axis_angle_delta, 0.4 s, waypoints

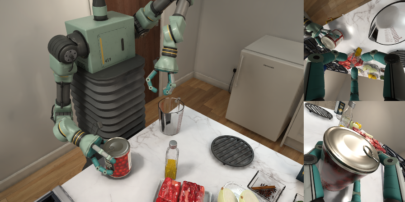R 445 -298 84, 93 29 -25, 30 -95 1, 101, tips 0 -82 145, 34 30 148, -36 32 148. L 438 -36 256, 15 -41 -90, -15 89 -44, 38, tips 0 27 132, 24 -13 133, -24 -13 133. Camera 946 -629 764, -56 59 -57, 72 69 0

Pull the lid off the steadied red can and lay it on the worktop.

right position: 1.9 15.7 -0.1; rotation: 0.01 0.01 1.00 26.5; gripper: 8.7; thumb: 0.0 3.6 0.6; index: -1.4 -3.2 -0.7; middle: 1.1 -2.5 -0.4
left position: 1.6 -9.9 -6.2; rotation: 0.72 0.40 0.56 29.9; gripper: 3.8; index: 0.0 0.0 0.0; middle: 0.0 0.0 0.0
